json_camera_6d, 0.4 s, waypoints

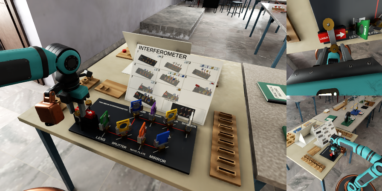R -257 64 658, -3 79 61, 94 23 -25, 40. Base. Camera 580, 3 -79 -61
{"arm": {"position": [-0.257, 0.064, 0.658], "rotation": [0.334, -0.565, 0.754, 0.942, 0.226, -0.248], "gripper": 0.040}, "base": [0.000, 0.000, 0.000]}

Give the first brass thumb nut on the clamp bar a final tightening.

{"arm": {"position": [-0.256, 0.046, 0.644], "rotation": [0.317, -0.569, 0.759, 0.948, 0.216, -0.234], "gripper": 0.040}, "base": [0.000, 0.000, 0.000]}
